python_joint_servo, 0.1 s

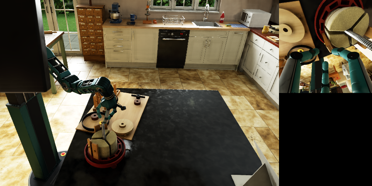R joints 19 50 64 26 -108 122, 573 -152 198, -25 -14 -96, -60 -76 27, 42, tips 0 -29 153, 25 14 153, -25 15 153. Torso joints 842. Base. Camera 977 -1010 952, -19 83 -53, 97 24 2
arm.servo_j([0.328, 0.874, 1.113, 0.459, -1.890, 2.134])
arm.gripper.move(0.042)
arm.move_thumb(0.000, -0.029, 0.153)
arm.move_index(0.025, 0.014, 0.153)
arm.move_middle(-0.025, 0.015, 0.153)
torso.move(0.842)
base.move(0.000, 0.000, 0.000)

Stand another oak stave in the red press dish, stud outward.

arm.servo_j([0.307, 0.868, 1.137, 0.484, -1.923, 2.140])
arm.move_thumb(0.000, -0.030, 0.153)
arm.move_index(0.026, 0.015, 0.153)
arm.move_middle(-0.025, 0.014, 0.153)
